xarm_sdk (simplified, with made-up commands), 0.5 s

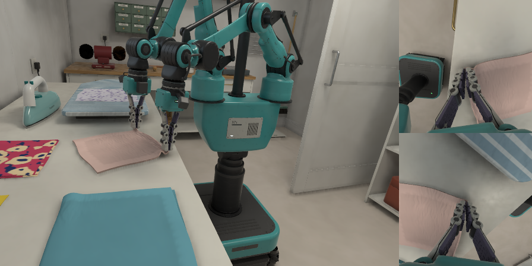R 238 -510 835, 3 -6 -100, -38 92 -7, 2. L 436 -427 834, 3 -7 -100, 38 -92 7, 3. Camera 1128 -552 1136, -89 29 -35, 28 96 8
right.set_servo_cartesian([238.5, -510.0, 834.9, -176.3, 0.1, -157.6])
right.set_gripper_position(18)
left.set_servo_cartesian([436.1, -427.3, 834.4, 175.7, 0.1, 22.7])
left.set_gripper_position(21)

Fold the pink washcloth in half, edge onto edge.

right.set_servo_cartesian([242.5, -519.0, 851.2, -177.2, -0.1, -157.6])
right.set_gripper_position(0)
left.set_servo_cartesian([439.5, -435.5, 850.3, 173.7, 0.1, 22.7])
left.set_gripper_position(30)
